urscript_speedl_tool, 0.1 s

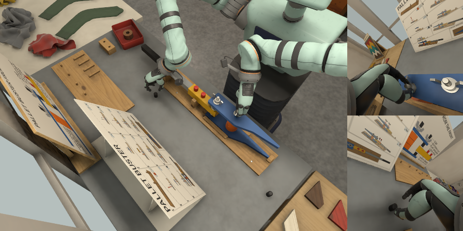R -88 767 555, 0 100 0, -100 0 -2, 16, tips 13 20 104, 13 60 106, 5 36 62. L 209 680 402, 0 100 0, 3 0 100, 3, tips 14 -29 102, 14 -55 104, 6 -36 60. Base. Camera 1669, -1 87 49, 100 1 0

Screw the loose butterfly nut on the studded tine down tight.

speedl(in_tool([0.000, 0.000, 0.000, 0.00, 0.00, 0.00]), a=5) # right
rq_move(205) # right
set_thumb([0.000, 0.000, 0.000]) # right
set_index([0.000, 0.000, 0.000]) # right
set_middle([0.000, 0.000, 0.000]) # right
speedl(in_tool([0.001, -0.004, -0.003, 0.00, -0.01, 0.16]), a=5) # left
rq_move(255) # left
set_thumb([0.000, 0.000, 0.000]) # left
set_index([0.000, 0.000, 0.000]) # left
set_middle([0.000, 0.000, 0.000]) # left
set_base([0.000, 0.000, 0.00])
